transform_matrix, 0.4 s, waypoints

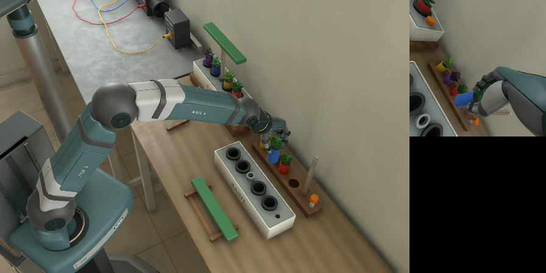R 401 556 203, 24 -6 -97, 24 97 0, 28, tips 16 25 125, 21 68 126, 4 68 125. Base. Camera 661 -203 1154, -37 54 -76, 82 57 0
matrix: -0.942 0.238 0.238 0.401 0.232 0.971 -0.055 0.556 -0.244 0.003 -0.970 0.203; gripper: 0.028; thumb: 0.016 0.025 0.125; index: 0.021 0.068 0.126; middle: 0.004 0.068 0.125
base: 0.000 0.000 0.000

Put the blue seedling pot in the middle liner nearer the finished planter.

matrix: -0.958 0.172 0.230 0.325 0.167 0.985 -0.039 0.523 -0.233 0.001 -0.972 0.185; gripper: 0.013; thumb: 0.016 0.034 0.123; index: 0.021 0.063 0.124; middle: 0.004 0.065 0.125
